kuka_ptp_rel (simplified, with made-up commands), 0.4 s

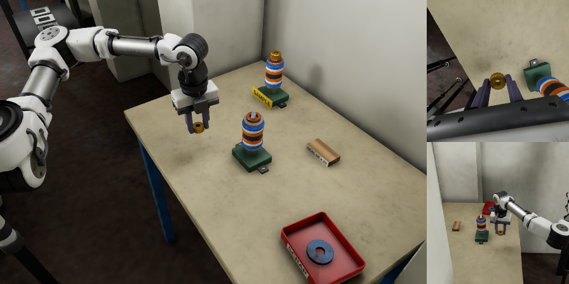R joints -59 98 82 117 -100 -94 45, 668 1 119, 0 0 -100, 97 -24 0, 33. Torso joints 628. Base. Camera 307 -588 716, 41 59 -69, 80 -60 -4

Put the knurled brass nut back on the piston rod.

PTP_REL {A1 2.95, A2 6.96, A3 -0.39, A4 -4.96, A5 -6.22, A6 1.33, A7 -46.22}
GRIP(0.0)
